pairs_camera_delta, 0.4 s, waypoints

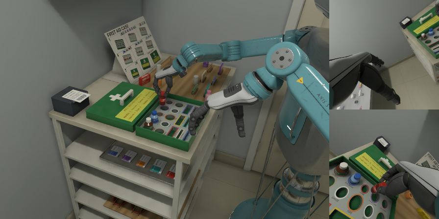R -6 -70 1113, -4 83 55, -91 -26 32, 13, tips 15 35 125, 22 62 125, 3 63 125. L 130 51 636, -4 83 55, 99 10 -8, 96, tips 15 12 123, 21 -106 124, 4 -106 125. Base. Camera 680, 4 -83 -55

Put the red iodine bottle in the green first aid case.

R: position x=-11 y=+38 z=+3 rotation rx=-0.3 ry=-0.6 rz=+0.1 grip=-13 thumb thumb_x=-1 thumb_y=+10 thumb_z=-3 index index_x=+0 index_y=-4 index_z=-1 middle middle_x=+1 middle_y=-6 middle_z=-2 | L: position x=+0 y=+0 z=+0 | base forward=+0 left=+0 turn_left=+0.0
